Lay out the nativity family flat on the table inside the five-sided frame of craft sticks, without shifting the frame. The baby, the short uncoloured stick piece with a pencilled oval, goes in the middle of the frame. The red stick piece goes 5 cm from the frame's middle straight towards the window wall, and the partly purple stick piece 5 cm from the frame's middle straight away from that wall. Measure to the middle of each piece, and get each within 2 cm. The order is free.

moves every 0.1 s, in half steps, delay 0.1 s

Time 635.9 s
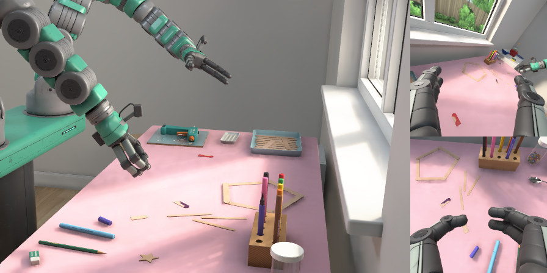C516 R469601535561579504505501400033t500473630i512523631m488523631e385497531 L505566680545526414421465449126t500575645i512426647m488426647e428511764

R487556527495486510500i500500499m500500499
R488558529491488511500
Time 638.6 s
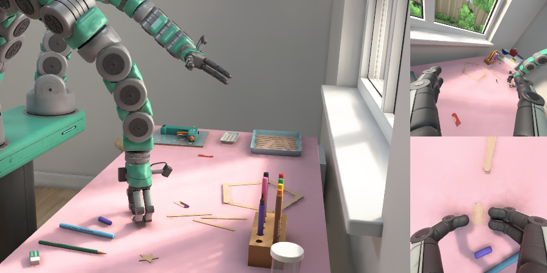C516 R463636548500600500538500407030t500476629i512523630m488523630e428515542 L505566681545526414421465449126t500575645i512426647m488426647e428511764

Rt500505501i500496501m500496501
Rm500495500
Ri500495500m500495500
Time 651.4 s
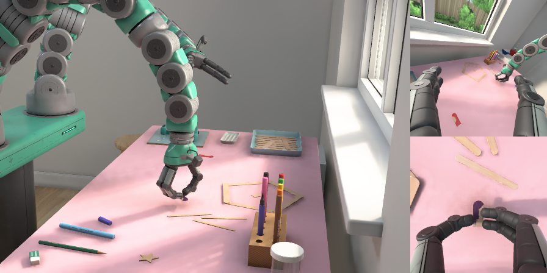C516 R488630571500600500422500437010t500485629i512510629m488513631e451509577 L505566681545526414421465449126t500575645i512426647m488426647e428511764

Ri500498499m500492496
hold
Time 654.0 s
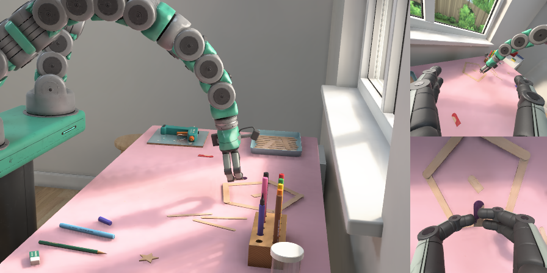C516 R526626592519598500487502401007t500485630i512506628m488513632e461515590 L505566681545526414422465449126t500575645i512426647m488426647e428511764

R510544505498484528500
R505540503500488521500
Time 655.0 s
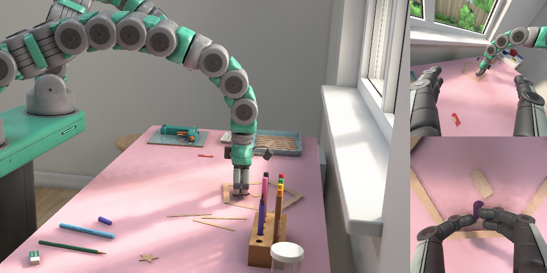C516 R527636593500600500498500400009t500484630i512507628m488514631e474532596 L505566681545526414421465449126t500575645i512426647m488426647e428511764

R500502500t500495500i500504500m500505500
Rm500505501
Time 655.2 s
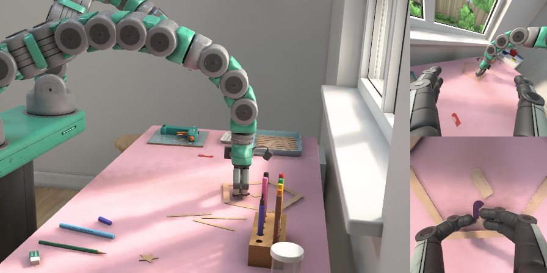C516 R527636593500600500498500400013t500482630i512510628m488516631e474532596 L505566681545526414421465449126t500575645i512426647m488426647e428511764

Rt500496500m500505501
hold
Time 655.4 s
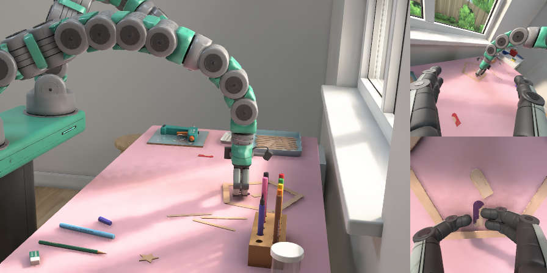C516 R527636593500600500498500400017t500480629i512511628m488518631e474532596 L505566681545526414421465449126t500575645i512426647m488426647e428511764

Rt500499500
Rt500501500
Rt500502500
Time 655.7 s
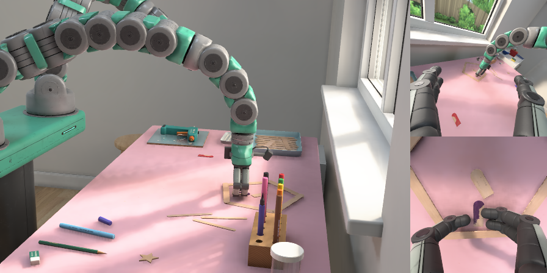C516 R527636593500600500498500400019t500479629i512512628m488519631e474532596 L505566681545526414421465449126t500575645i512426647m488426647e428511764

Rm500502502
hold
Rt500501500
hold
hold
Rm500502502
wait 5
R498488501501500496500m500501502 L500500500508498506500t500494500i500506500m500506500
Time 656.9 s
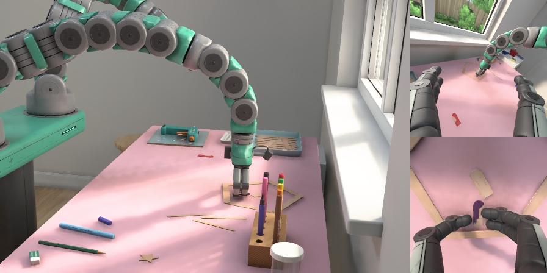C516 R527636593500600500498500400018t500480629i512512628m488519631e474532596 L505566681545526414421465449126t500575645i512426647m488426647e428511764

R498470499502500491500t500498500i500506501m500504502 L499498498515498510500t500489500i500511500m500511500
R496446493501500481500t500495500i500510502m500505500 L499496496520496513500t500488500i500512500m500512500
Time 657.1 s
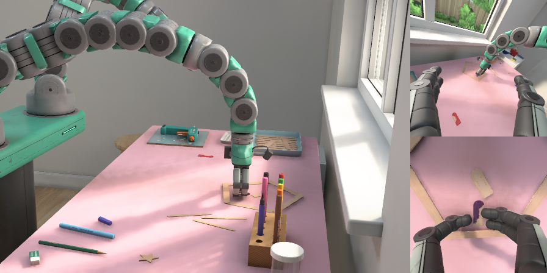C516 R527635593501600500498500400018t500480629i512512628m488520632e474531596 L505566681545528415422465448126t500574646i512427647m488427647e428509763

R492430488498500473500t500499500i500506502m500499498 L499496496521494515500t500490500i500511500m500511500
R481426478498500471500t500495500i500508501m500503498 L499502496524492516500t500493500i500511500m500511500
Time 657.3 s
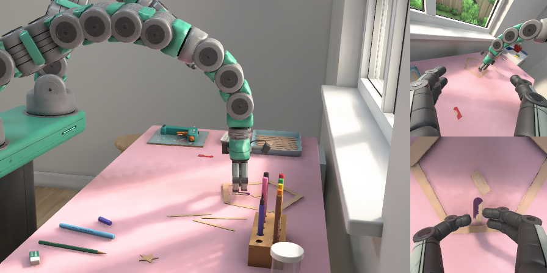C516 R527630592507600500498500400023t500479630i512516629m488522633e470525594 L505566680544536418425466444112t500565646i512436647m488436647e428502758

R476424469498500471500t500491501i500511501m500508498 L499506496524492516500t500494500i500511500m500511500
R469422459497500470500t500486504i500516505m500514504e418420449 L499512496525492515500t500495500i500511500m500511500
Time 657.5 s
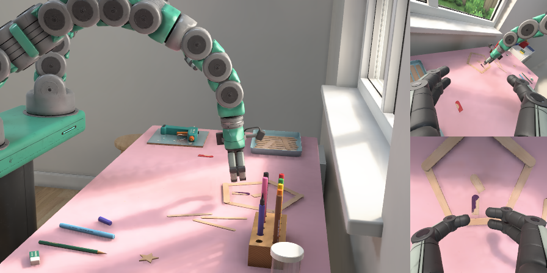C516 R525622590517598499498499400026t500478629i512519630m488522632e463515591 L505566680544546422428466439101t500561646i512442647m488442647e429494752

R462420451497500470500t500485510i500518512m500514510 L501520496525492515500t500494499i500511499m500511499
R459420445495500470500t500482515i500515514m500514514 L500530494525490515500t500493500i500511495m500511495
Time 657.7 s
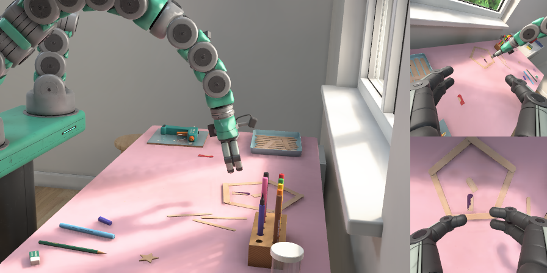C516 R522614586529596498498498400040t500470631i512527631m488528632e454506586 L505568680543555428432468435092t500557646i512448647m488448647e429488744

R456420438493500469500t500482512i500517511m500517511 L500536494525490515500t500492499i500512490m500512490
R454420436491500469500t500481506i500517505m500518506 L498542494520490513500t500491500i500513485m500513485
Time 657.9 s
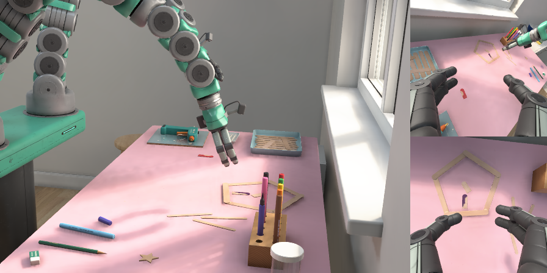C516 R518606580539592496497497400061t500460639i512539641m488538640e444498581 L505571679542563435436470430081t500553646i512455646m488455646e431483736

R453420435491502469500t500482501i500516502m500517502 L498548494512492511500t500491496i500511488m500511488
R453422435489502470500t500481500i500519501m500519501 L497552497505492509500t500491493i500511493m500511493
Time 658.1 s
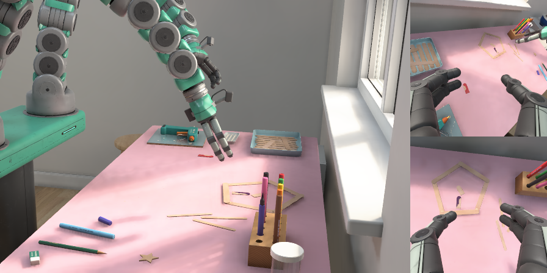C516 R514597574550586493497494400083t500449646i512549646m488549646e434491580 L505575679540570442440473425067t500549645i512464638m488464638e433481729

R454424436487502470500t500483500i500516501m500515501 L497556497500492506500t500491490i500509498m500509498
R454436436487504477500m500510501 L498558494497494505500t500488487i500504499m500504499
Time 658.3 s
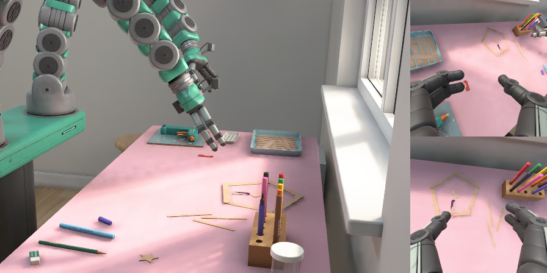C516 R509588567559580489495490401105t500437646i512559647m488559647e425486580 L505581679540573444443472423055t500543643i512470631m488470631e436483728

R454454436487504483500i500509500m500508500 L499556496497494505500t500489490i500504499m500504499
R456472438489504491500t500498500 L499554498497492505500t500491494i500502500m500502500
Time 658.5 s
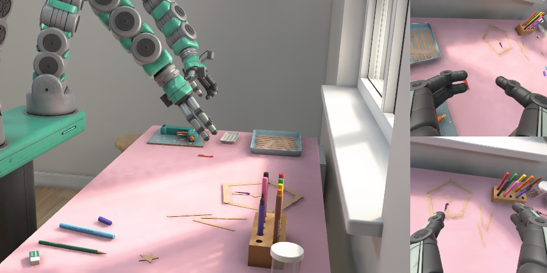C516 R504581560566573485493486401124t500427646i512569647m488568647e417482581 L504587678539573444445470422044t500536636i512475631m488475631e438488730

R460490441491504498500 L499556496497492505500t500494498i500502500m500502500
R466500448490504503500 L499558498497494505500t500495500
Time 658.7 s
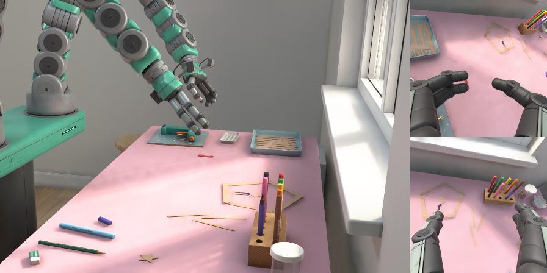C516 R499577553569569481491482402126t500426646i512574647m488573647e412481580 L504593678539573444448468421036t500529630i512476630m488476630e441493733

R470502455492504502500 L499558496498494507500t500499500
R475500466494502502500i500499500 L499556496500494508500t500498500
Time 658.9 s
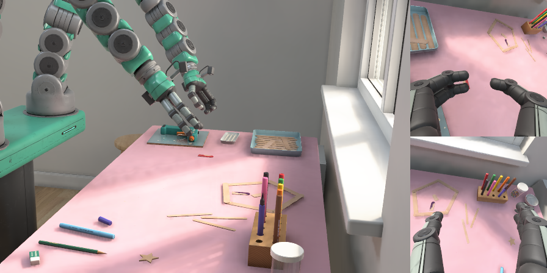C516 R495577547568569478490479403126t500425646i512575647m488574647e410480579 L504599677539573444450466421032t500526629i512477631m488477631e443499736

R482500474496502501500 L498556494503494512500
R489500484 L498556494508492514500
